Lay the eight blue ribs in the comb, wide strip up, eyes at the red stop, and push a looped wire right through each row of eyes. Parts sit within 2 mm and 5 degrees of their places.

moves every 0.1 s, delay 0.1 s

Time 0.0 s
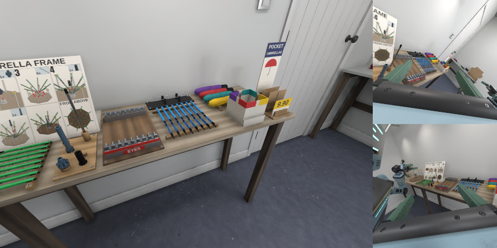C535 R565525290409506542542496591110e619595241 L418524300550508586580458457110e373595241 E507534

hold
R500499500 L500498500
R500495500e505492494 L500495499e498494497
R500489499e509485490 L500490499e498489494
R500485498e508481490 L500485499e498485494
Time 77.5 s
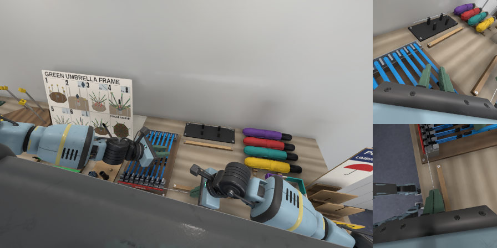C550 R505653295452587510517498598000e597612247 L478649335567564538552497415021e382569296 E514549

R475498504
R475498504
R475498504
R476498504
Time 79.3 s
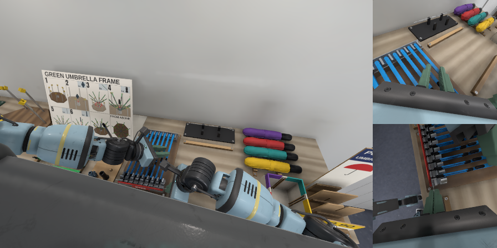C550 R483654299452587511517498598000e577614256 L478649335567564538552497415021e382569295 E514549

hold
hold
hold
R496499501500500501516
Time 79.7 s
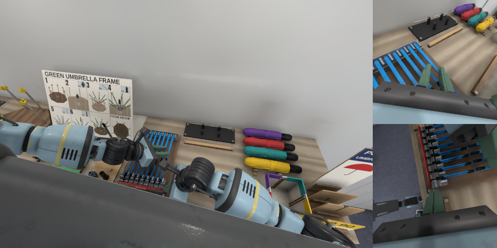C550 R482654299450586510517498598000e576614255 L478649335567564538552497415021e382569295 E514549

hold
hold
hold
hold
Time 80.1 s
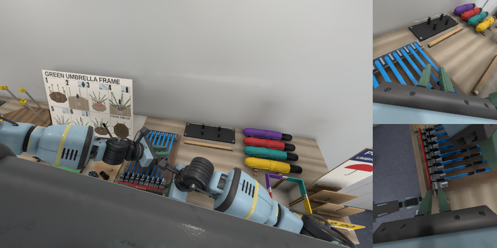C550 R481654299450586510517498598016e576614256 L478649335567564538552497415021e383569295 E514549

hold
hold
R504494500
R510486499
R519480505501500500500
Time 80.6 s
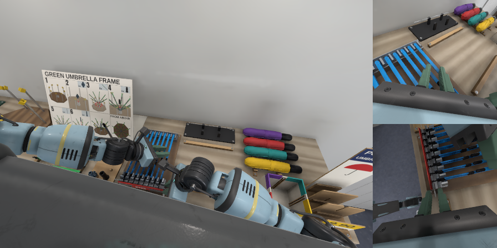C550 R482653299450586510517498598016e577614256 L478649335567564538552497415021e383569295 E514549

R528479513502499500500
R533484522504499500500
R536492531505500500500
R538496535505500500500
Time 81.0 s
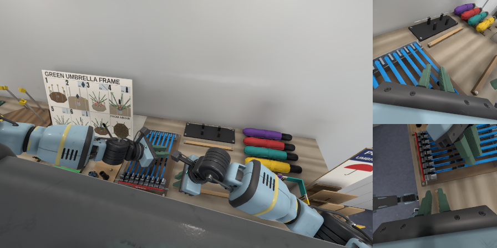C550 R493644305450585513517495598016e586610257 L478649335567564538552497415021e382569295 E514549

R538496536506500499500
R538496537506500499500
R538496536506500500500
R538496536506500500500
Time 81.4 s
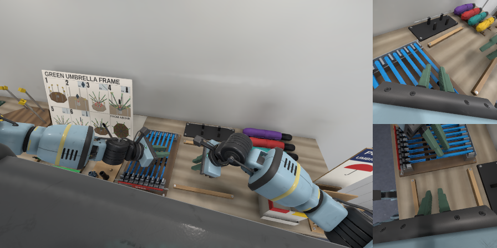C550 R510642320450584521517486598016e595604259 L478649335567564538552497415021e382569295 E514549

R538497536506500499500
R538497537508500499500
R538499538509500499500
R537502538511500499500
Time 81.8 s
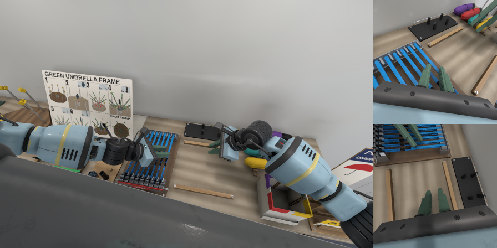C550 R527640337451582529516476596016e601599260 L478649335567564538552497415021e382569295 E514549

R536505538514500498500
R533507535515501497500
R528508532516501497500
R525510530516501497500
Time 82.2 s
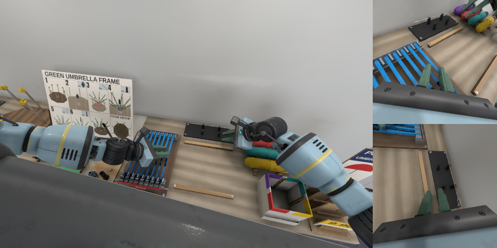C550 R542641353453576545516457589016e604597260 L478649335567564538552497415021e382569295 E514549

R523510530516501497500
R517510525512500498500
R509510519506500499500
R503506512
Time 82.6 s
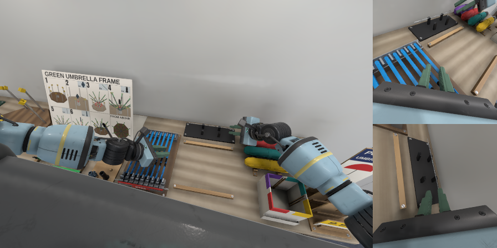C550 R552645366455566561514438577016e602598260 L478649335567564538552497415021e382569295 E514549

R500502505
hold
R500501500
hold
hold
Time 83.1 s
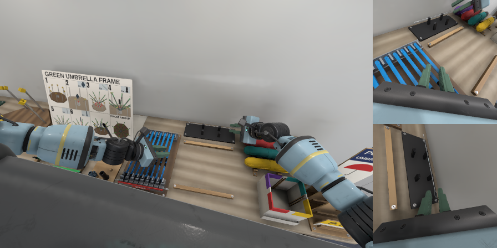C550 R553647369456565562514437576016e600598262 L478649335567564538552497415021e382569295 E514549

hold
R503505504
R505510507500499500500
R504510508
R503509507
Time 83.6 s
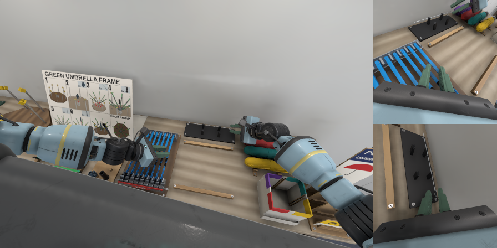C550 R554649371455565561513437576016e598598264 L478649335567564538552497415021e382569295 E514549

R501506505
hold
hold
hold
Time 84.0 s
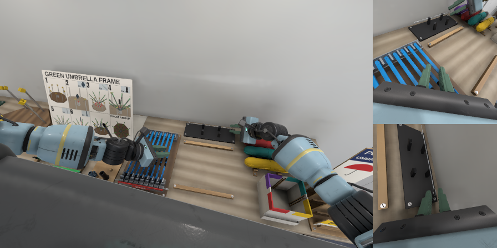C550 R555652373455565561513437576016e595598265 L478649335567564538552497415021e382569295 E514549

R500501500499500500484
hold
hold
hold
hold
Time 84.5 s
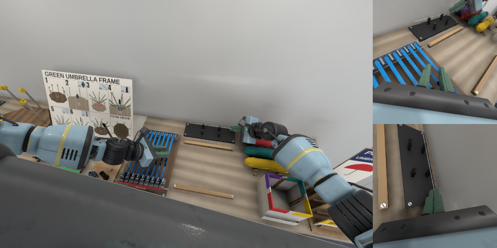C550 R555652372455566561513437577000e595598265 L478649335567564538552497415021e382569295 E514549

hold
R499496497
R498488490
R494484480
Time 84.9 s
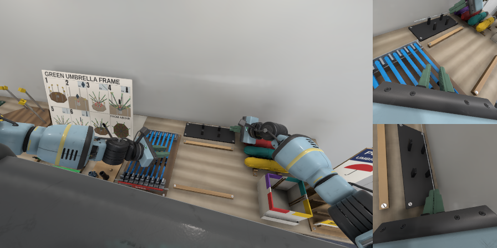C550 R555651372455566561513437577000e596598265 L478649335567564538552497415021e382569295 E514549

R486484468
R481488459499500500500e520510472
R480492453496500500500
R482496450491500501500
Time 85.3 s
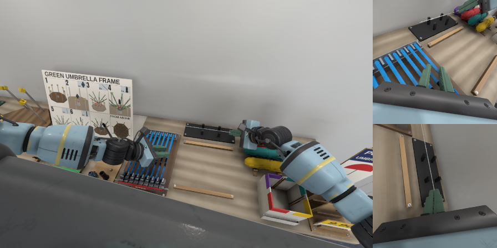C550 R549644359455566561513438577000e606600255 L478649335567564538552497415021e382569295 E514549

R486499449487499502500
R489502449485499503500
R491503450483500503500
R492503451483500503500
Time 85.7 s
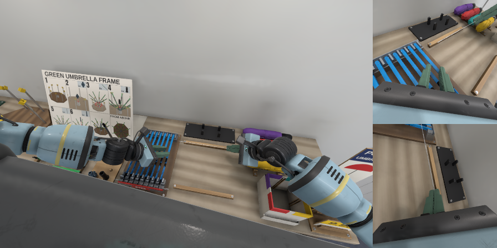C550 R543644336454574549514452587000e612602245 L478649335567564538552497415021e382569295 E514549

R493504451483499503500
R493504451482499504500
R492503452482499504500
R492503454484499503500
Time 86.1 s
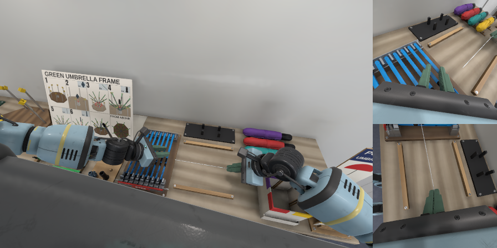C550 R541645314450582529516476596000e617601239 L478649335567564538552497415021e382569295 E514549

R492504458486499502500
R493507468490500501500
R492510480494500501500
R494509489
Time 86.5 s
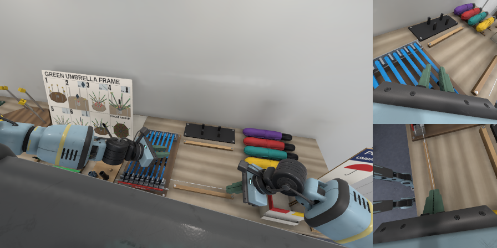C550 R538647297448585513516495599000e619601234 L478649335567564538552497415021e382569295 E514549

hold
hold
hold
hold
hold
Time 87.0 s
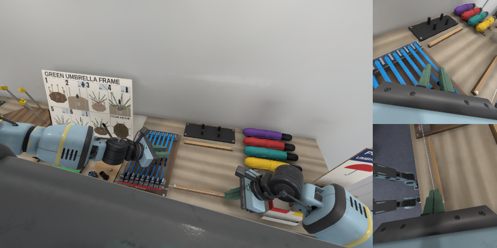C550 R536649293448585510516499599000e619602232 L478649335567564538552497415021e382569295 E514549

R495502502
R490503503499500499500
R489503504
R490502504500501498500
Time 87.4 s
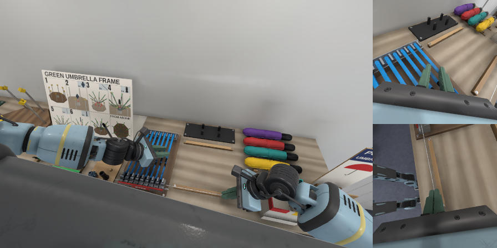C550 R533650294448585509516499599000e617603234 L478649335567564538552497415021e382569295 E514549

R491501502500501498500
R491500502
R491500502499500499500
R490500502
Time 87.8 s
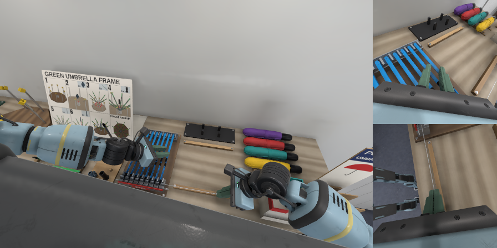C550 R529651295450586509517499599000e614605237 L478649335567564538552497415021e382569295 E514549

R490500502
R490500502
R486499502
R481499503
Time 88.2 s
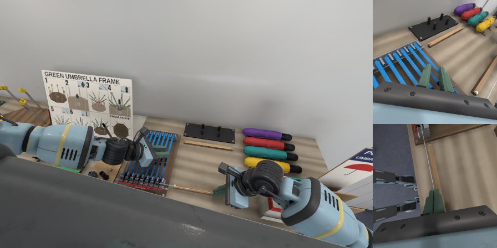C550 R525650295451587509517500599000e611606239 L478649335566564538552497415021e382568295 E514549

R481499503
R483499503
R488500502
hold
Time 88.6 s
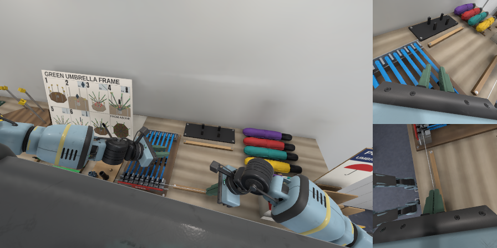C550 R520650296452587509517500599000e606608242 L478649335567564538552497415021e382568295 E514549

hold
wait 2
R489499502500500500500
R482498503
R478498504
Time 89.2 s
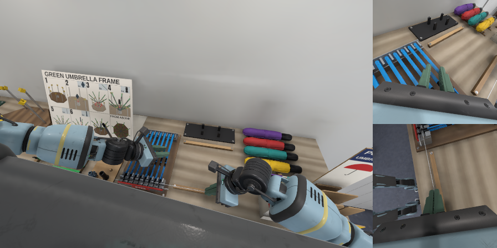C550 R518650296452587509517500599000e604609244 L478649335567564538552497415021e382568295 E514549

R476498504
R476498504
R475498504
R475499504501500501500
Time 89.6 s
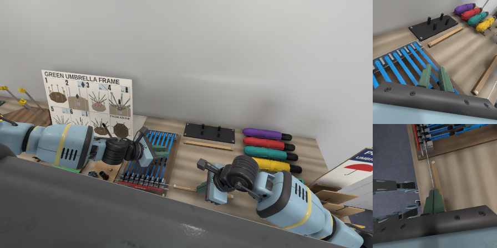C550 R511650298453588509517500599000e598610248 L478649335567564538552497415021e382568295 E514549

R475499504
R475498504
R475498504
R475498504
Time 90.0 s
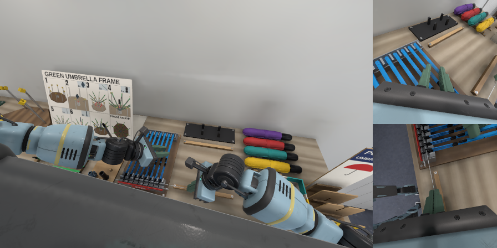C550 R502650299453588509517499598000e591612251 L478649335567564538552497415021e382568295 E514549

R475498504
R475498504500499502500
R475498504
R476498503
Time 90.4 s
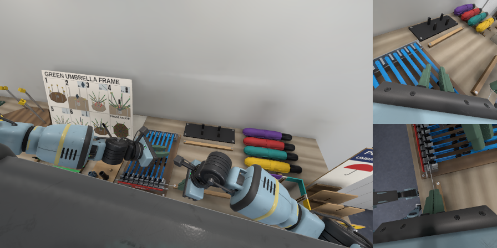C550 R494650300454588509517499599000e584612255 L478648335567564538552497415021e382568295 E514549

R478498503
R479499503
R481499502
R487499501
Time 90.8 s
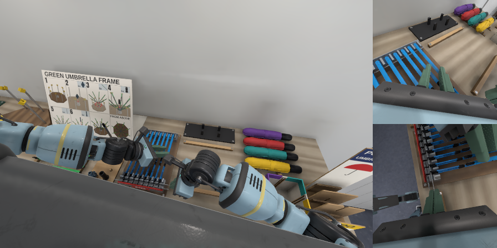C550 R487650301454588508517499599000e577612257 L478648335567564538552497415021e382568295 E514549

hold
hold
R495498500
hold
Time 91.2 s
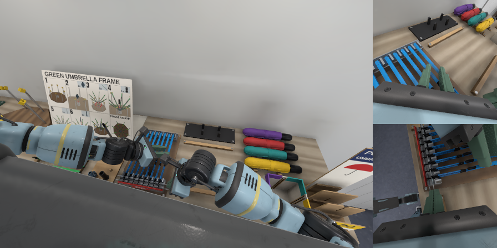C550 R485650302454588509517499599000e576612258 L478649335567564538552496415021e382568295 E514549

hold
R492499501
R490499501500500503500
R490500501
R490500501
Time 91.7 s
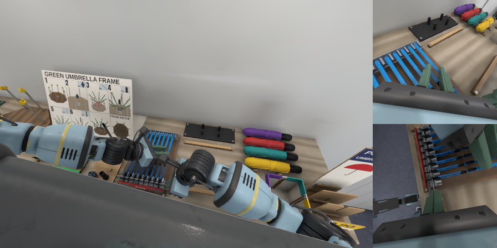C550 R484651302453588509517499599000e575613258 L478649335567564538552496415021e382568295 E514549

hold
R494499501
hold
hold
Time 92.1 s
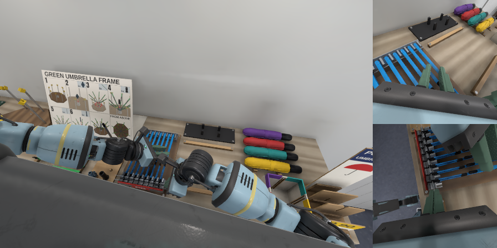C550 R482651302453588509517500599000e574613258 L478649335567564538552496415021e382568295 E514549

hold
R497499501501500502510
R498499502501500502506
L500506499502500503500
R501499501 L500505498504500504500
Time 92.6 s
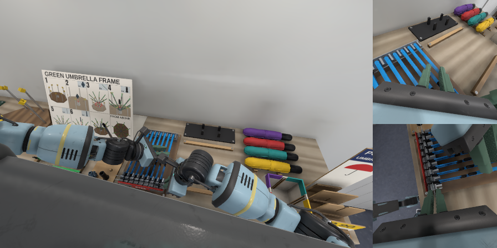C550 R482651303451587509517499599003e574613258 L478649335567564538552497415021e383569295 E514549

R505494500 L500505498503500503500
R508487499 L500504500
R512481499 L499499500
R514477498 L498491500
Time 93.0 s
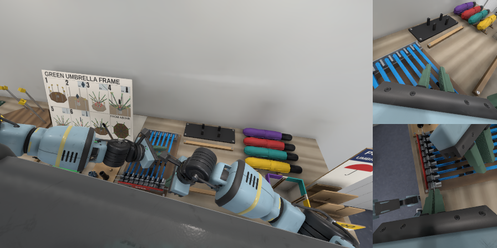C550 R484646302451587509517499599003e576612258 L479649335565564541552502415021e383569295 E514549

R512480498e508497501 L496482498
R508487498 L494479495
R503494498 L492483495
L494487496
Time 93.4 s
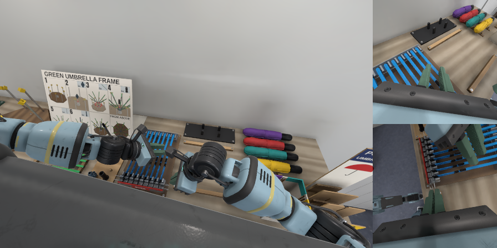C550 R489639301451587509517499598003e580611259 L477641333565564541552502415021e380564295 E514549

L497494498
hold
hold
R499505500500499501526
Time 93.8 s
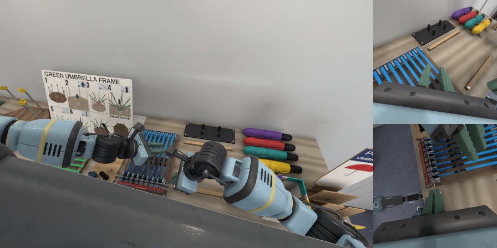C550 R489639301451587509517499598003e580611259 L475639332565565541552502415021e378561293 E514549

R498511499
R497516497500500502500
R497519497500500503500 L500500500
R497517497501500503500
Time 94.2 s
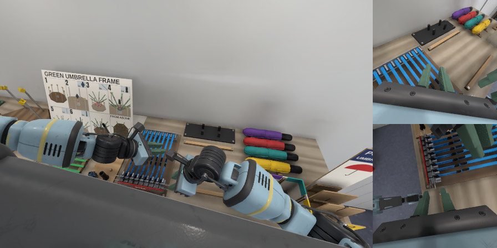C550 R488644301449586509516500599029e580612257 L475639333565565541552502415021e378561293 E514549

R498511498
R499506499
hold
hold
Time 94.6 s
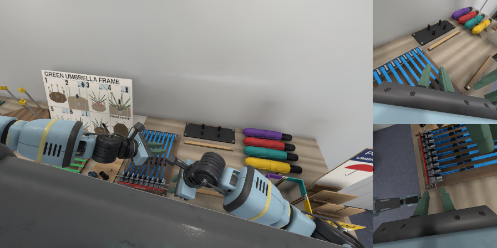C550 R487648300447584510516499599029e581614254 L475639333565565541552502415021e378561293 E514549

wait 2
R496505501
R492511501
R491514501
R493512501
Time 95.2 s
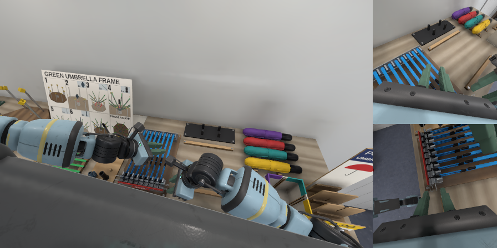C550 R485650300447584510516499599029e579614254 L475639333565565541552502415021e378561293 E514549

R495508502
R498504503
R500502504
R501500504
